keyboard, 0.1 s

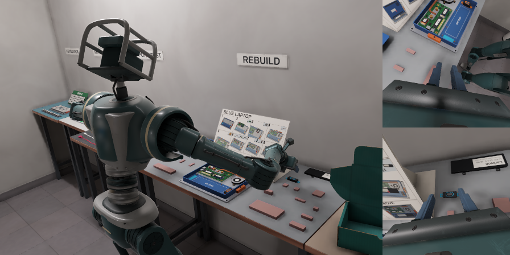R 363 736 1353, 44 69 57, 78 2 -62, 57. L -209 700 1545, 55 77 -33, -52 0 -85, 23. Base. Camera 811, -4 34 94, 99 11 0

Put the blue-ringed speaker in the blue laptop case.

R> d3 f11 w1 e1
